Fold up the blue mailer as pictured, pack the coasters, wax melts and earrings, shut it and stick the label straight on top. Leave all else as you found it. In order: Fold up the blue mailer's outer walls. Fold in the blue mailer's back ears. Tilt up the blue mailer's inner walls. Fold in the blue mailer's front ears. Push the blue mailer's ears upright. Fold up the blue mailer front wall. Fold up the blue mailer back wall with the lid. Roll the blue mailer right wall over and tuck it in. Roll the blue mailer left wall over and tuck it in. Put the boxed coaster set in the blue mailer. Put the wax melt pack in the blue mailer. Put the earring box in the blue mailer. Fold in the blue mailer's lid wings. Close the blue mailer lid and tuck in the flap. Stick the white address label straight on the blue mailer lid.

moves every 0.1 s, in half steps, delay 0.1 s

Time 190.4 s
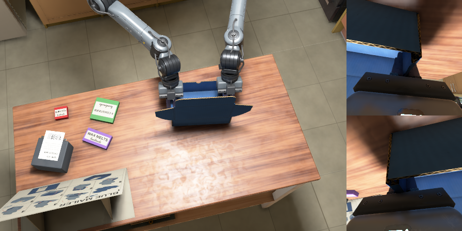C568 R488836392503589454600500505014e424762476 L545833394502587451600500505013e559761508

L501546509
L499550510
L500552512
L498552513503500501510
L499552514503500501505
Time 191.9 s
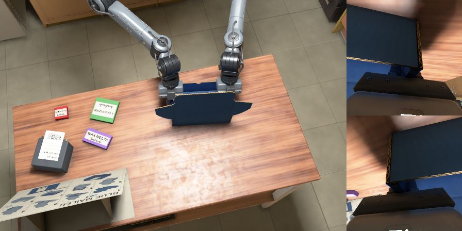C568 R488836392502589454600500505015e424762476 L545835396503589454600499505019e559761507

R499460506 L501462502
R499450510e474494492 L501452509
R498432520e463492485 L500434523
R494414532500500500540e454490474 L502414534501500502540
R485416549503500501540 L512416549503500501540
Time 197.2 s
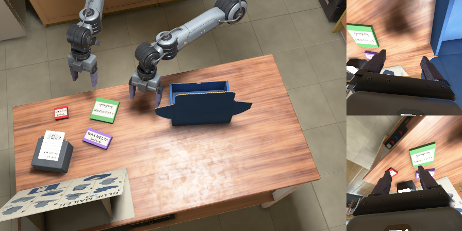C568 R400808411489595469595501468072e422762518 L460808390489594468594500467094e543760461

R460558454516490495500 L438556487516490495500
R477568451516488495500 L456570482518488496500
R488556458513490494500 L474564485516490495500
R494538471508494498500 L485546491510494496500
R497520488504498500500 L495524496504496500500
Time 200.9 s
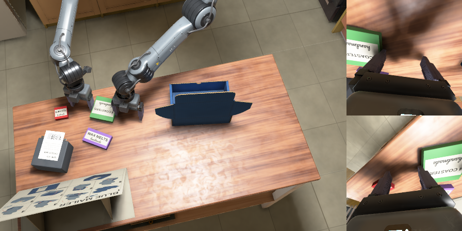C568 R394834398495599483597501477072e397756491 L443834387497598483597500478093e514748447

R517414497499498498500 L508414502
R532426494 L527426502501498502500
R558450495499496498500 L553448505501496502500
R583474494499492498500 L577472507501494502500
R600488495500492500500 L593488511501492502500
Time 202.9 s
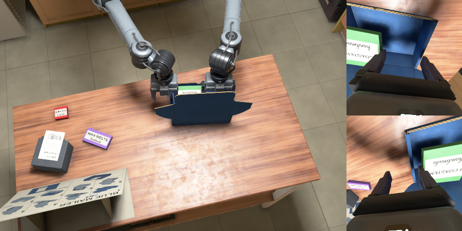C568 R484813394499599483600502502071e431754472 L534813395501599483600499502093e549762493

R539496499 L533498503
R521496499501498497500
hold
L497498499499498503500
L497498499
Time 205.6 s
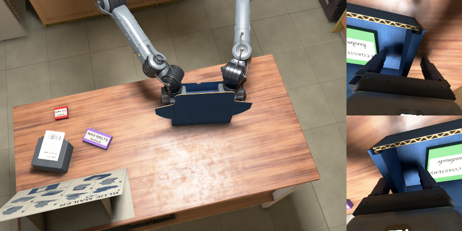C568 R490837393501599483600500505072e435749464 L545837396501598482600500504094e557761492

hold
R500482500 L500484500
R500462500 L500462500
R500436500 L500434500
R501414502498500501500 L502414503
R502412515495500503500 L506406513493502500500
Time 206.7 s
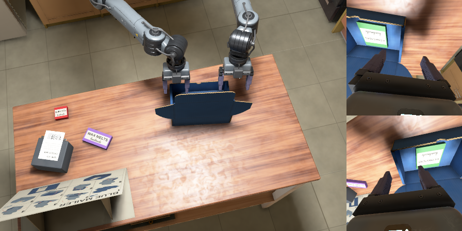C568 R494810408497595468600504505072e420756477 L549804407499592462600500498094e547755518

R514488564482500504500 L504484514
R508492544488500503500
R504496521
L500500500
hold
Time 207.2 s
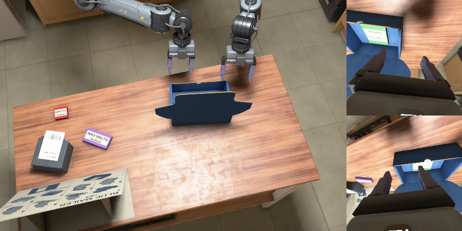C568 R496807421495590457600507504072e414754473 L550801409498590456600501496094e546753522

hold
B501500501
B509504508
B522509519
R503498493 B532514527
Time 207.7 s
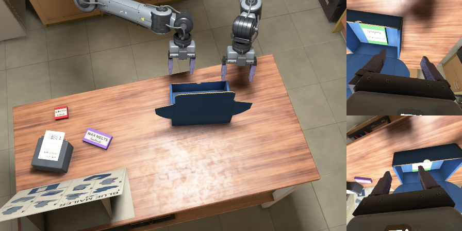C568 R498808420496590457600508506072e414754471 L552802409498590456600501498094e546753521

B533514528
B524510520
hold
hold
hold
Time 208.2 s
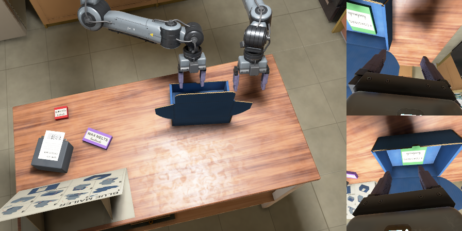C568 R507807407499590457599507512072e420754452 L561801400501590456600501505094e547753511

hold
hold
hold
R480500498502510499503
R457500496501520497500
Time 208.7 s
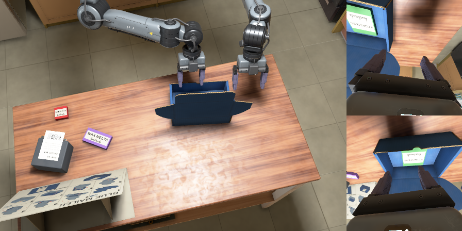C568 R506807408498590457599507511072e420754453 L561801400501590456600501505094e547753512

R426500494501534494500
R402500490503548493500
R389502491505554492500
R387502492502554492500
R387502492502554492500
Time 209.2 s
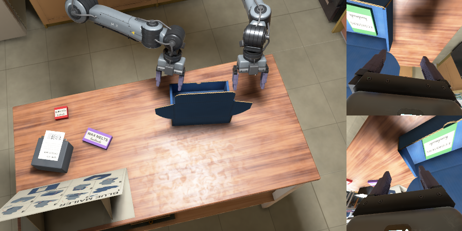C568 R482807405488592462596502472075e408756461 L561801400501590456600501505094e547753512

R386500490503554493500
R387500492503556493500
R389502488503556493500
R399510478502554492500
R411516463502554492500
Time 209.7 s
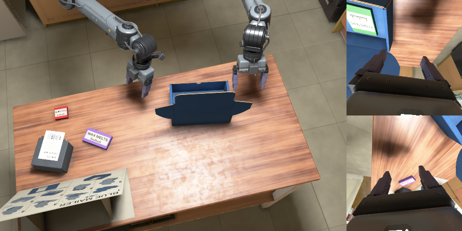C568 R451808402478594475569497427075e397756477 L561801400501590456600501505094e547753512

R423524444505556492500
R434530430505556492500
R438534423503554493500
R440534422501554494500
R442534421502556492500
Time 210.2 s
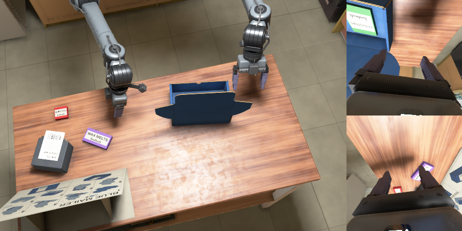C568 R431816386476597491522497402075e408759476 L561801400501590456600501505094e548753512

R442534421502556492500
R445532421502554492500
R448530427503550493500
R462522441501538494500
R477514458501526497500
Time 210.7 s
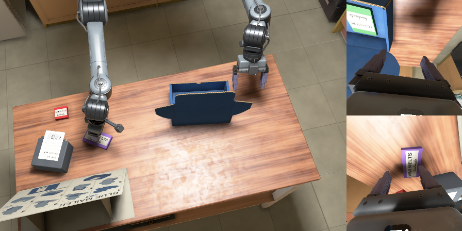C568 R415825366483598505471500404075e419755454 L561801400502590456600501505094e548753512

R489508479500512500500
hold
hold
hold
hold
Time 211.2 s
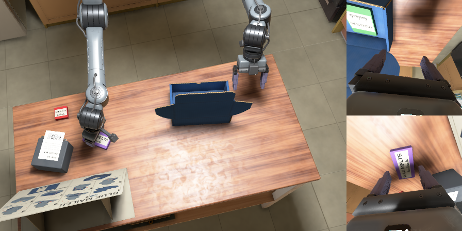C568 R413826362484598507464500407075e421751446 L561801400501590456600501505094e548753512

hold
R500498500
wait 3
R496504500
R491508501
R491508501
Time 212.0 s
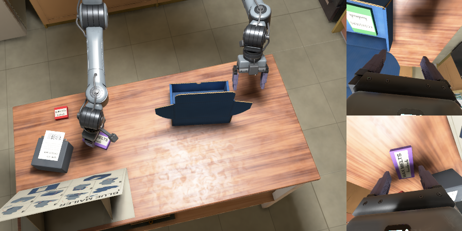C568 R413827362484598507464500407075e421751446 L561801400501590456600501505094e547753512

R492510502499500498497
R494520501500500500496
R498532501500500500500
R502536499e500494488
R500538500
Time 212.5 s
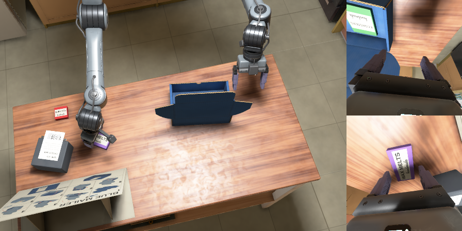C568 R411832363484598507464500407072e422750445 L561801400501590456600501505094e547753512

R497528499500500500497
R502516499
R502506499500500500497
hold
R500498500498500501497
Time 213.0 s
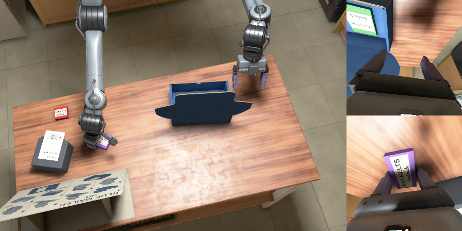C568 R411838363484598507464501407065e422748442 L561801400501590456600501505094e548753512

hold
R500500500500500500497
hold
R500500500500500500497
hold
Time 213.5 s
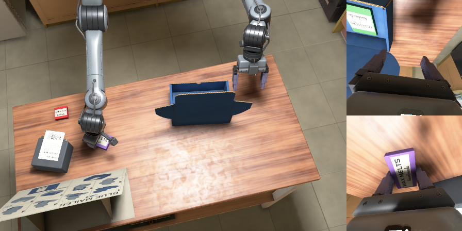C568 R411838363484598506464500407059e422748442 L561801400501590456600501505094e548753512

hold
R500500500500500500496e491500501
R500500500500500500509e481500500
Re477498500
Re476496496
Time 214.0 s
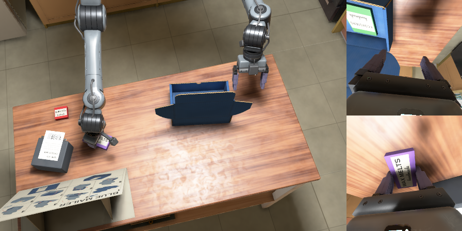C568 R411838363484598506464500407058e420748443 L561801400501590456600501505094e548753512

Re479492492
Re481490488
Re482488485
R500494500 L499500494
R500480500e488500503 L497500480502500499500
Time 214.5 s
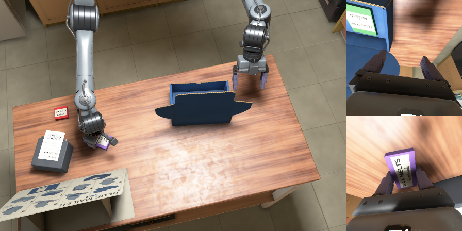C568 R411838363484598506464500407058e414746441 L561801400501590456600501505094e548753512

R500458500 L496500467
R499430498 L495500461
R505414504502498499500 L496500470503500501500
R513416513502490499500 L499498484
R522430529500480500500 L500500496
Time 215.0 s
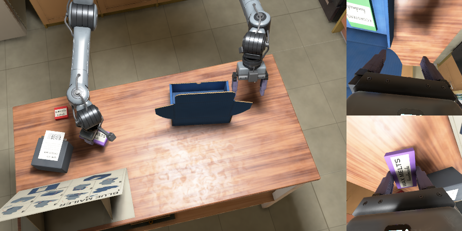C568 R411824363484599506464500407058e413749446 L560801393502591457600500505094e549756504

R540456550501466502500
R557480566503456501500
R565492575502448499500
R568498580500444500500
R571500581500444500500e526522573
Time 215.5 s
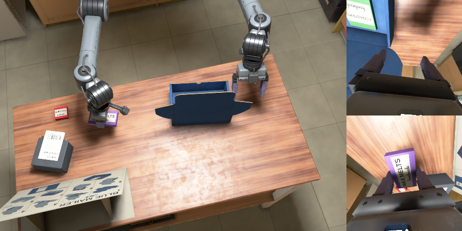C568 R423812377483599500498500400058e420758463 L560801392502591458600500505094e548757503

R570500579502444499500
R571500576502444499500
R576502570503446501500
R583500550500448500500
R592498528500450500500
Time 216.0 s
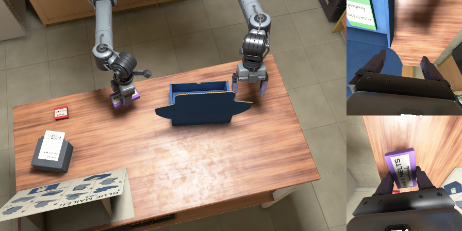C568 R443812398485598491549500413058e425762482 L560801392502591458600500505094e548757503

R600500506502452499500
R610500491502454499500e527496453
R611500486500456500500e530492442
R613500485500456500500e527488437
R611500486501454497500e529484433
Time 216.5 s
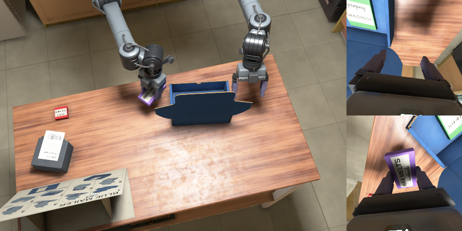C568 R471812400490598485583500444058e429761475 L560801392502591458600500505094e548757503

R611498486501454497500e532478431
R613498485502454499500
R611498486500456500500
R603498488499458498500
R588500490501464497500
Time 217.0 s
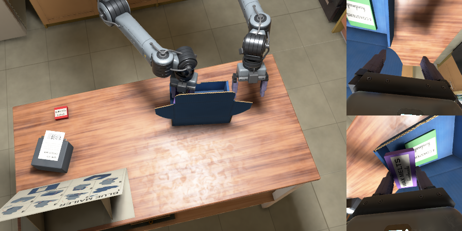C568 R502812396497598483599501484058e438754455 L560801392502591458600500505094e548757503

R563500492502476499500
R539498495500486500500
R516498499
R502498499499498498500
hold
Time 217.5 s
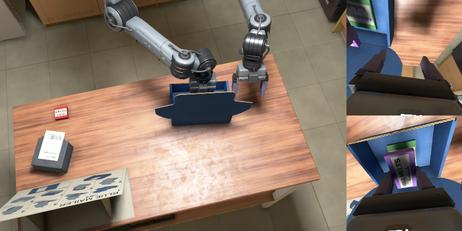C568 R516812395500598483600500505058e445748446 L560801392502591458600500505094e548757503

R500500500
R501506502
R500520500
R500540500
R503562501e495486477
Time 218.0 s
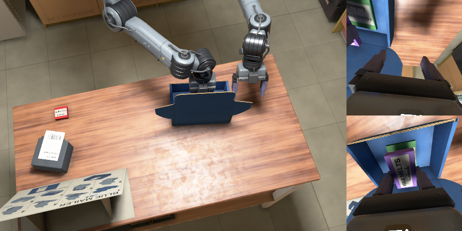C568 R517814395501598482600500505058e445748445 L560801392502591458600500505094e548757503

R503572501
R500564500
R501548502
R500528500
R499512498500500500518
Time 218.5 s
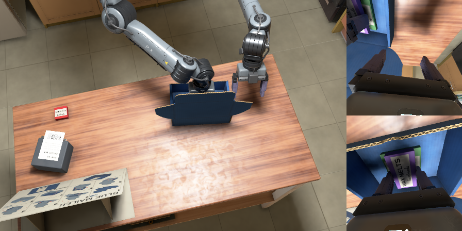C568 R517831395501598483600500505058e445745441 L560801392502591458600500505094e548757503

R499504498
hold
hold
hold
hold
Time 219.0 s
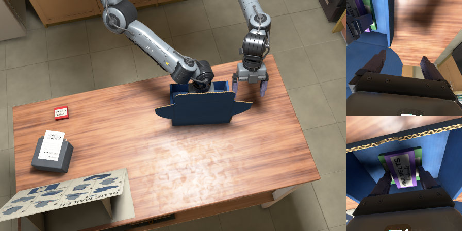C568 R517833395501598483600500505076e445745441 L560801392502591458600500505094e548757503

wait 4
R501502502
hold
hold
hold
R500482500
R498462501
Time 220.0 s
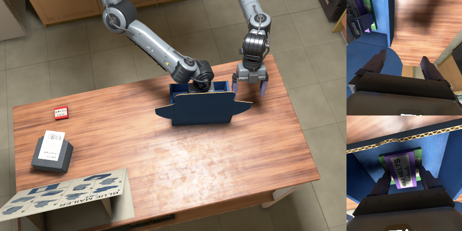C568 R517833395501598483600500505076e446745441 L560801392502591458600500505094e548757503

R496438500
R491422501500500500497
R471430499e484516519
R442450498e474520523
R412474495501498502500
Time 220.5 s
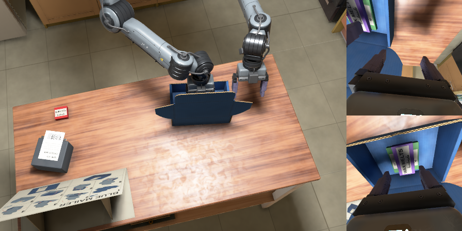C568 R514817395501598482600499505076e441749445 L560801392502591458600500505094e548757503

R396492496
R390500497501498502497e446534561
R390502497500498500500e455534575
R388502498500498500497e462530575
R386500495501496502500e470524570
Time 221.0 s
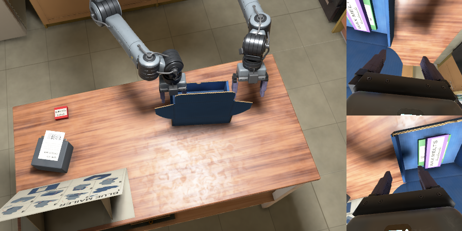C568 R484813394502598483600499507067e427758463 L560801392502591458600500505094e548757503

R387502497e477518566
R390502497498498501500e478514560
R390502497498498501500e485510552
R389502495e490506541
R392506496500498500500e487502529
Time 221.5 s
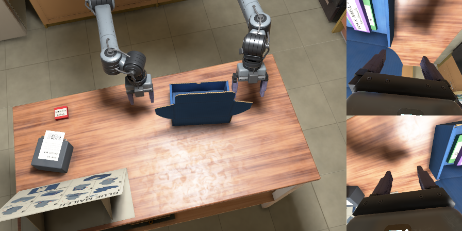C568 R456813393502599483600500510067e423762476 L560801392502591458600500504094e548757503

R392510496500496500500e482500520
R390514497e471498513
R392518496499498503500e457496503
R391520494499498503500e445494499
R391518494500498500500e440490495
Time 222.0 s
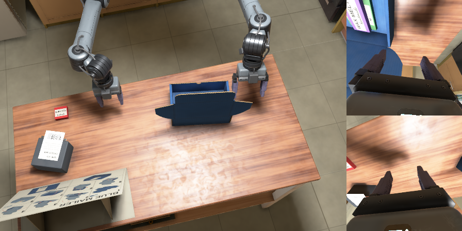C568 R426817392502599483599500512067e416761481 L560801392502591458600500505094e548757503

R392518496500498500500e436486495
R390520497500498500500
R390520497500498500500
R394518495500496500500
R397518497
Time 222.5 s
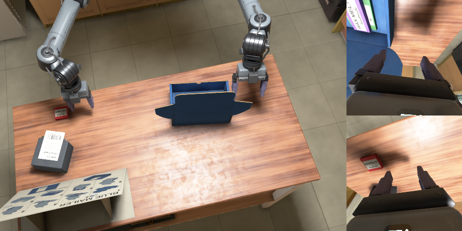C568 R395822391503599483599500515067e399757479 L560801392502591458600500505094e548757503

R405516498
R428512497498498501500
R454508498
R478506499
hold
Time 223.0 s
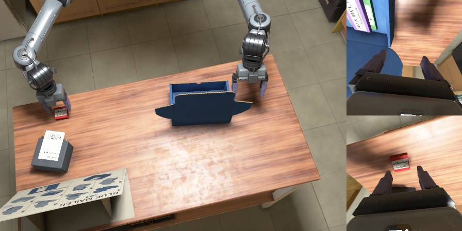C568 R373826390503598483599500517067e388752477 L560801392502591458600500505094e548757503

hold
hold
R498522501500500500497
R496544500500500500496
R497550502
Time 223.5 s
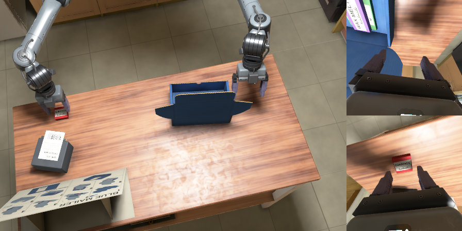C568 R372830390503598483599500517067e387752477 L560801392502591458600500505094e548757503

R498540501
R500528500
R500516500500498500497
hold
R500502500500500500497
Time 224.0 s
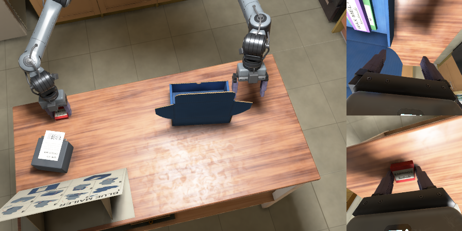C568 R372838390503598483598500518060e387751476 L560801392502591458600500505094e548757503

R500500500
R500500500500500500497
hold
R500500500500500500497
hold
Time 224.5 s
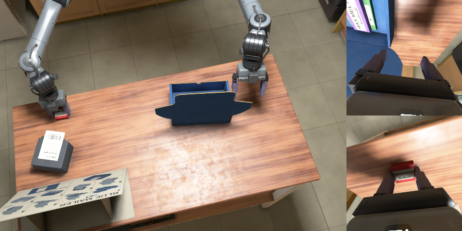C568 R372838390503598483598500517053e387751476 L560801392502591458600500505094e548757503

hold
R500476500
R500446500
R499418498
R500404500
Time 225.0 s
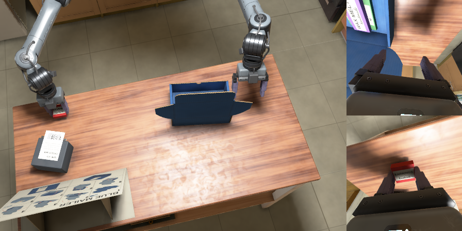C568 R372830390503598483598500517053e387751477 L560801392502591458600500505094e548757503

R500414500
R500436500
R500466500
hold
hold
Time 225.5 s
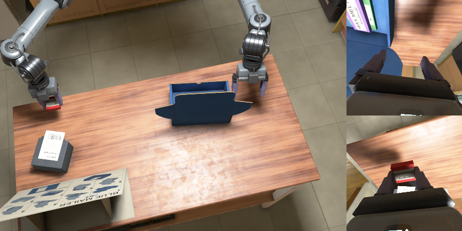C568 R372813390503598482598500517053e387751474 L560801392502591458600500505094e548757503

hold
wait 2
B497502503
B488510512
B475520525
B464527535
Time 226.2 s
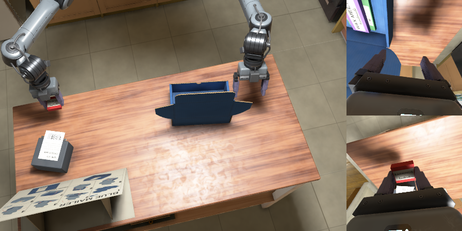C568 R374813390503598483598500519053e389751474 L562801394502591458600501506094e550757505

B459531541
B459531541
B464528536
B474520526
B486510514
